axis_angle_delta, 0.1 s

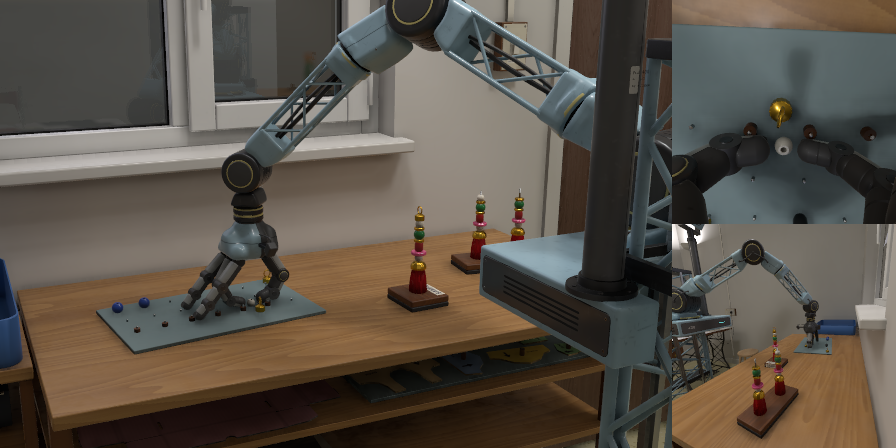R 710 422 14, 0 0 -100, -11 99 0, 24, tips 0 -25 158, 30 122 159, 0 22 160, -30 125 157. Base. Camera -875 940 629, 88 -39 -26, -41 -91 0

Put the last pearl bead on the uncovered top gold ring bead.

position: -0.1 0.0 -0.1; rotation: 0.89 0.20 -0.41 0.1; gripper: 1.6; thumb: 0.0 0.4 0.0; index: 0.0 0.3 -0.3; middle: 0.0 -0.5 0.0; ring: 0.0 0.0 0.0
base: 0.0 0.0 0.0
